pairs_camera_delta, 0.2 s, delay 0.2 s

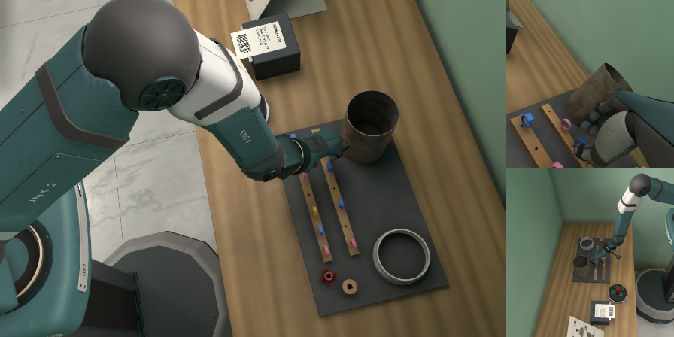R 141 -20 926, 18 32 93, 87 -49 0, 22, tips 15 28 124, 23 65 126, 6 65 125. Base. Camera 945, -8 -36 -93

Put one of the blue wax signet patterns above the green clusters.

position x=+15 y=+7 z=+5 rotation rx=+1.4 ry=+0.7 rz=+2.2 grip=+1 thumb thumb_x=+0 thumb_y=+0 thumb_z=+0 index index_x=+0 index_y=+0 index_z=+0 middle middle_x=+0 middle_y=+0 middle_z=+0 | base forward=+0 left=+0 turn_left=+0.0
